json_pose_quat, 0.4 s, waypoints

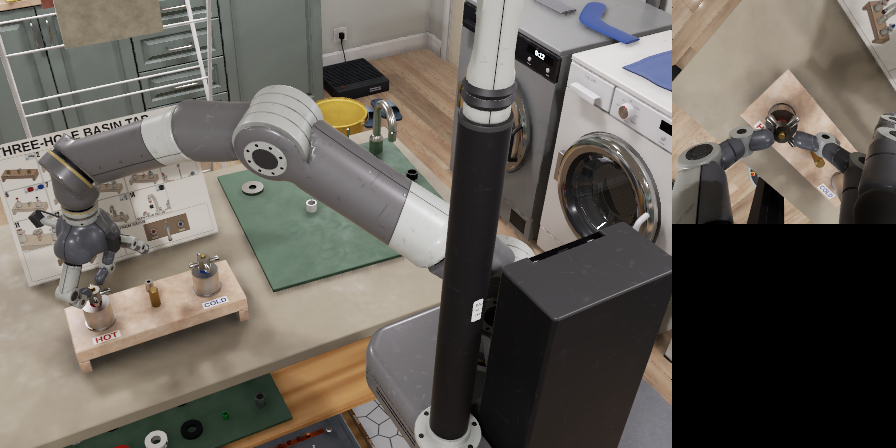R 547 520 141, 9 8 -99, 69 -73 1, 24, tips 0 -25 158, 30 122 159, 0 22 160, -30 123 158. Base. Camera -552 558 1054, 71 -35 -61, -45 -89 -2
{"arm": {"position": [0.547, 0.520, 0.141], "rotation": [0.020, -0.927, -0.370, -0.058], "gripper": 0.024, "thumb": [0.000, -0.025, 0.158], "index": [0.030, 0.122, 0.159], "middle": [0.000, 0.022, 0.160], "ring": [-0.030, 0.123, 0.158]}, "base": [0.000, 0.000, 0.000]}

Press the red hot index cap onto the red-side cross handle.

{"arm": {"position": [0.558, 0.497, 0.161], "rotation": [0.013, -0.928, -0.368, -0.059], "gripper": 0.026, "thumb": [0.000, -0.026, 0.157], "index": [0.030, 0.126, 0.156], "middle": [0.000, 0.023, 0.160], "ring": [-0.030, 0.125, 0.157]}}
